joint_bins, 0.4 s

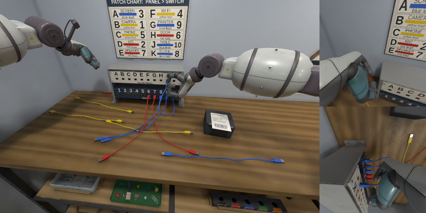R joints 131 51 -95 101 -82 41 5, 883 -95 177, 68 73 -10, -18 3 -98, 14, tips 24 34 133, 26 82 136, 9 54 93. L joints 143 49 -102 81 -94 46 -112, 979 256 251, 19 -53 -83, -94 -34 0, 14, tips 24 -34 133, 26 -82 135, 9 -54 93. Torso joints 292. Base. Head -5 34. Camera 263 -7 460, 83 -7 -56, -9 -100 0

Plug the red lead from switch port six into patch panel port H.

141 144 129 154 126 136 144 30 128 128 128 128 128 128 128 128 128 128 128 128 127 128 128 127 30 128 128 128 128 128 128 128 128 128 128 128 128 128 128 128
